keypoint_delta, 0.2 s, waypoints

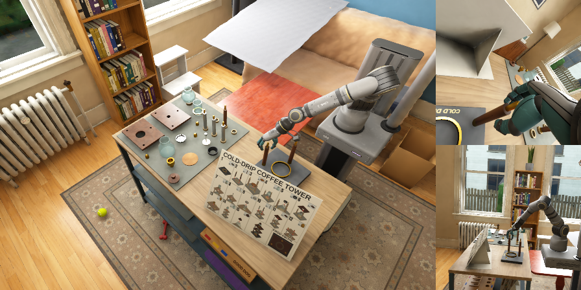R 220 910 775, 0 100 0, -100 0 -6, 33, tips 12 16 104, 17 62 105, 3 62 106. Base. Camera 1063, -1 75 66, 100 1 0

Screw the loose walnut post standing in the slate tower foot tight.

R496505528511495452503495444t500500500i500500500m500500500
